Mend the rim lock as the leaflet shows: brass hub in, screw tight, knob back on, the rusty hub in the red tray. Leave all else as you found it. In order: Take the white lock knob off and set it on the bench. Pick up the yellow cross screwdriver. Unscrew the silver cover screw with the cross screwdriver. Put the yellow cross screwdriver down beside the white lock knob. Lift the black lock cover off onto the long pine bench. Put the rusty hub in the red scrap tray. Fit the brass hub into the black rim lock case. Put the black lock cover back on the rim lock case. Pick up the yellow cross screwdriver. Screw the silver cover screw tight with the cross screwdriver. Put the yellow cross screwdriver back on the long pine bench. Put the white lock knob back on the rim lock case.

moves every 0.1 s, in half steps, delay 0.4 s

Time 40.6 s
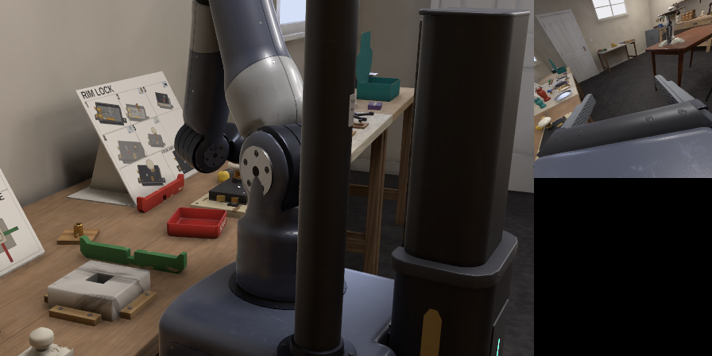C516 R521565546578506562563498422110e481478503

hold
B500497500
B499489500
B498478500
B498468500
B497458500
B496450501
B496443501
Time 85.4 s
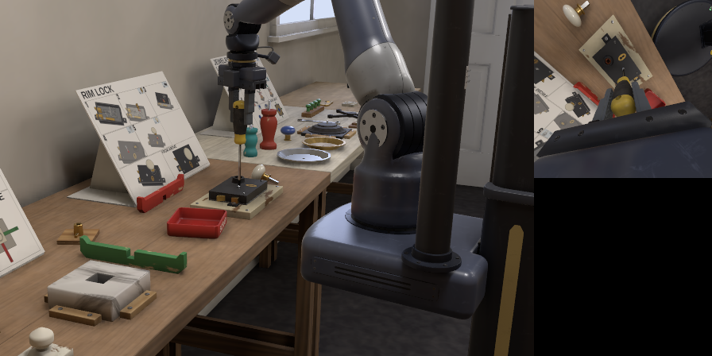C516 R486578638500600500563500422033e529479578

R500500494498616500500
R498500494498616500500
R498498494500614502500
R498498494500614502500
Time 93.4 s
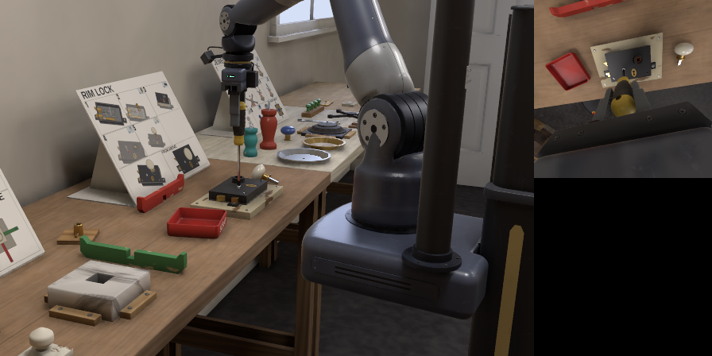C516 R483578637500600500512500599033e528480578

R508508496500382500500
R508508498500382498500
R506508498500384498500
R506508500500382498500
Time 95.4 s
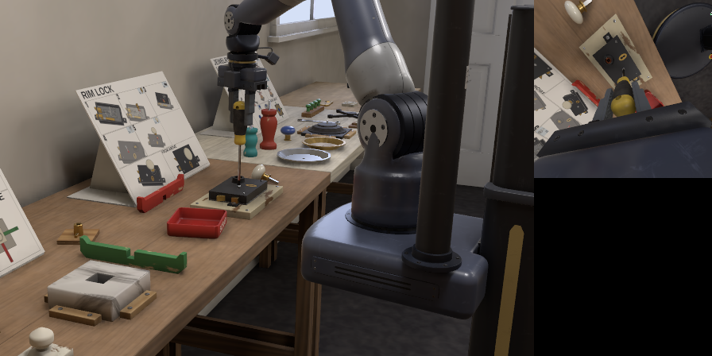C516 R486578638500600500580500440033e529480578

R502498492500616502500
R502498492500614502500
R500498494498616500500
R498498494498614500500
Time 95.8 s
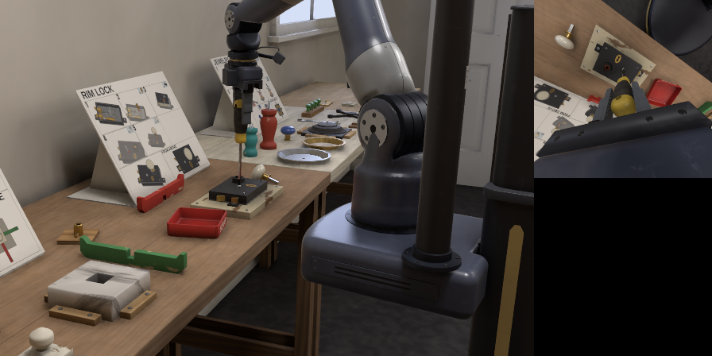C516 R486577637500600500525500403033e530479577

R496500496500614502500
R496500496500616502500
R496498496500614500500
R496498498500614500500
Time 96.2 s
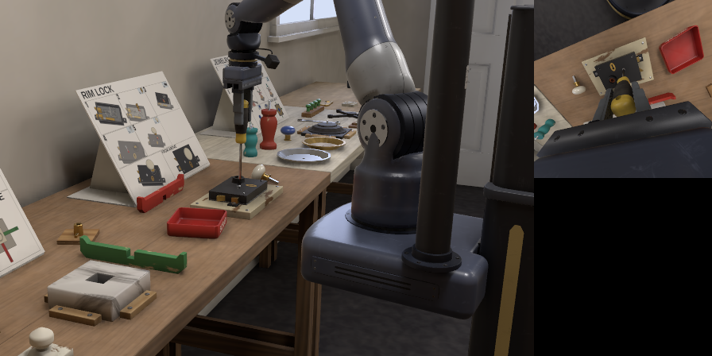C516 R486577636500600500452500413033e530479577

R496498500500616502500
R496500500500616502500
R496500500500614500500
R496498502500616500500
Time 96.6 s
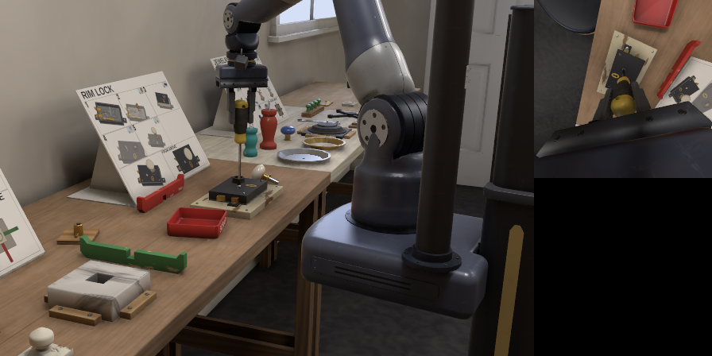C516 R485577636500600499402500479033e530479577

R498498504500614502500
R498498506500616502500
R500498506500614500500
R500500504500616500500
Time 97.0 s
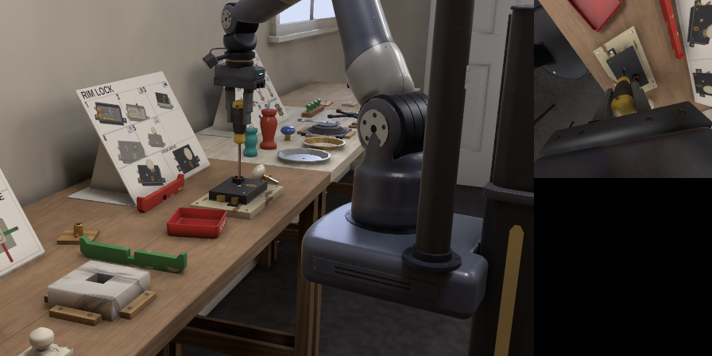C516 R484577636500600499421501561033e529479577

R502500504500616500500
R502502504500606500500
R502508502500566500500
R502510500502524500500
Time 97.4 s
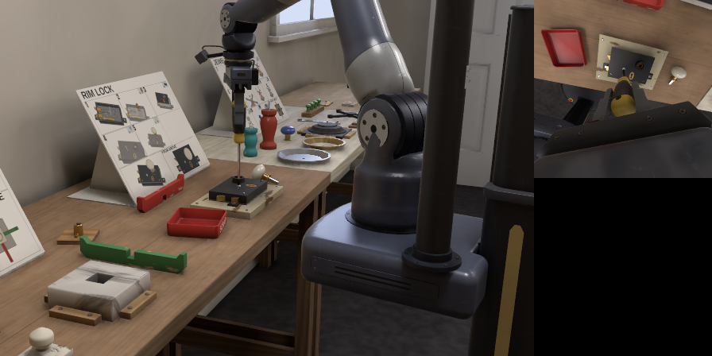C516 R484577637500600499505501600033e528480578

R502508500500504500500
hold
hold
R502508498
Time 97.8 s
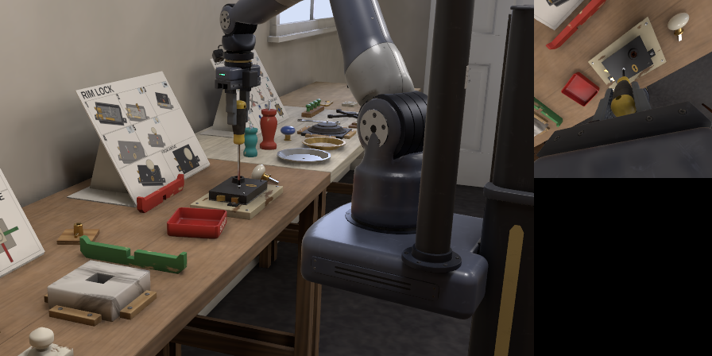C516 R484578638500600500561500579033e528480579

hold
R502508498500490500500
R500506496500452500500
R500504494500410500500
R500504494500390498500
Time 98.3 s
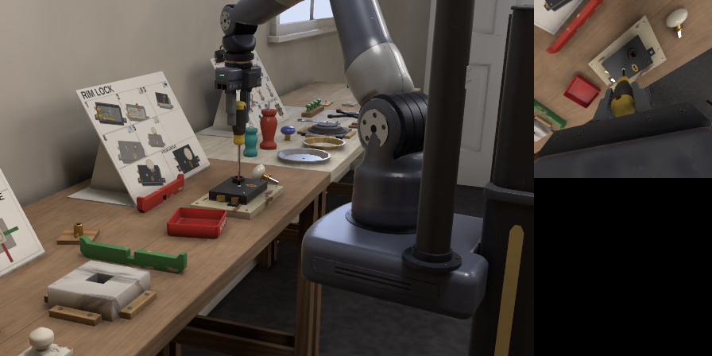C516 R484578638500600500563500577033e528480579

R500504494500386498500
R502504494500386500500
R504504494500386500500
R506504494500386500500
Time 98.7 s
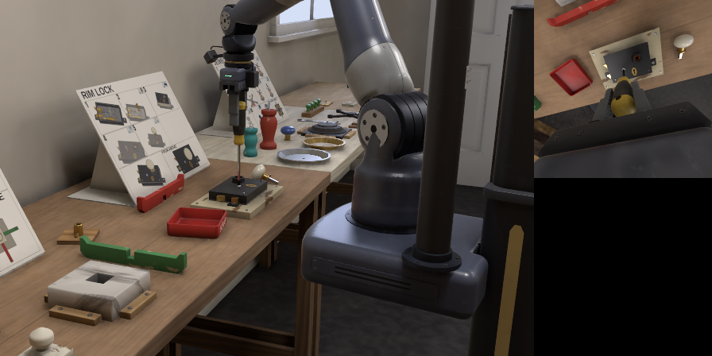C516 R484578637500600500524500597033e528480578

R506504494500384500500
R506504496500384498500
R506504496500384498500
R508504498500384498500
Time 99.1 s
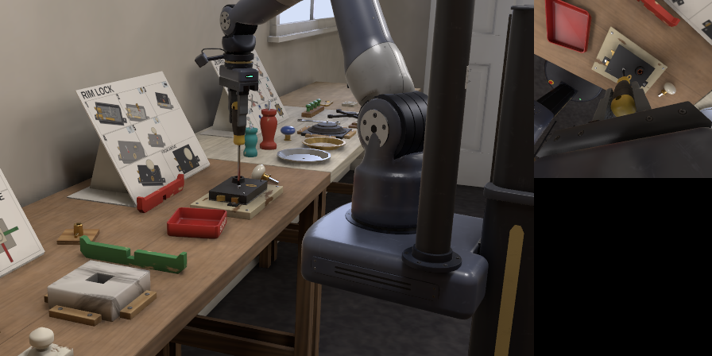C516 R484578636500600500436500577033e529479577

R508504500498386498500
R508504500498386498500
R508504500500386498500
R506504502500386498500
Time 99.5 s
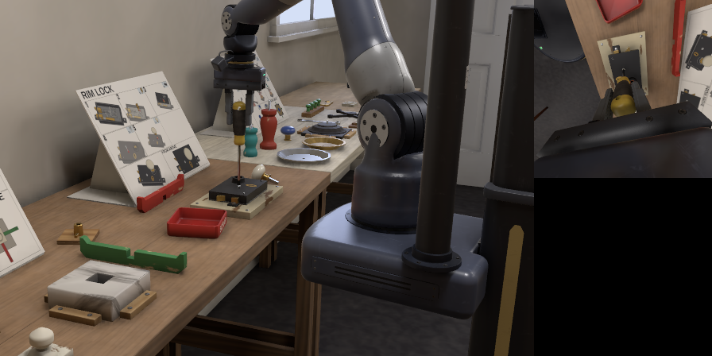C516 R485578636500600500400500502033e529479577

R506504504500386498500
R504504504500384498500
R504504504500386498500
R502504504500384498500
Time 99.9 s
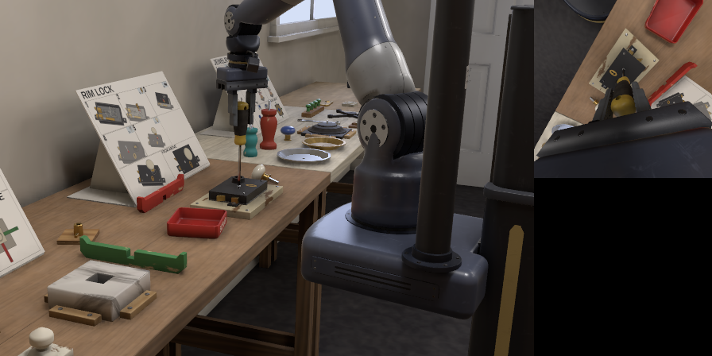C516 R486578636500600500424500435033e530479577

R502504504500386498500
R500504504500384498500
R500504504500384498500
R498504502500386498500
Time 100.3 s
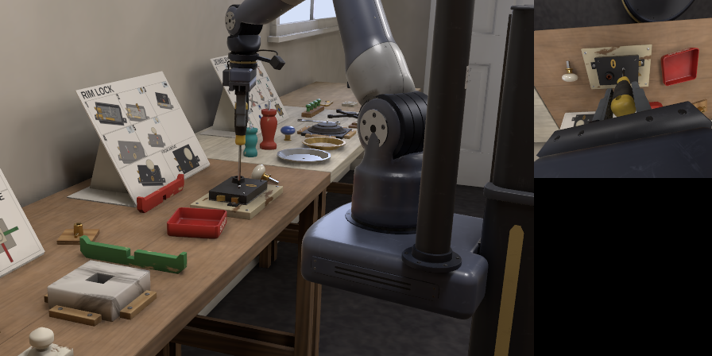C516 R486578637500600500509500400033e530479578

R498504502500394498500
R500504500500432498500
R502504500500474500500
R502504500500494500500
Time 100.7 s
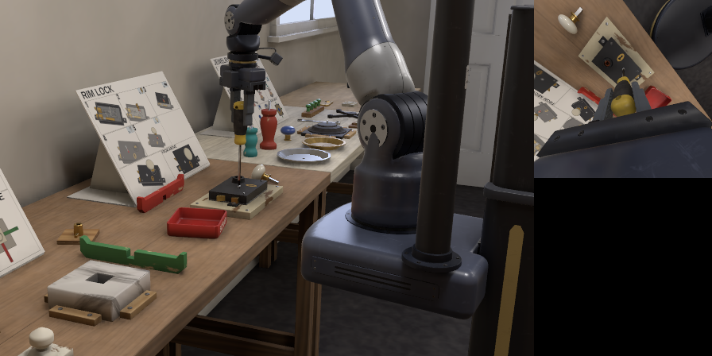C516 R486578638500600500574500433033e529480578

hold
R502498500500500500500
R502478500500510504500
R502454502498524508500
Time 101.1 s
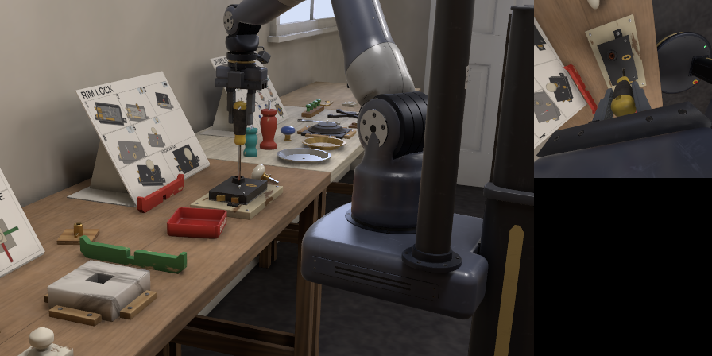C516 R485578638500600500594500467033e529480579

R508454510490550516500
R514472520480574522500
R520490528474584522500
R522502530472582518500
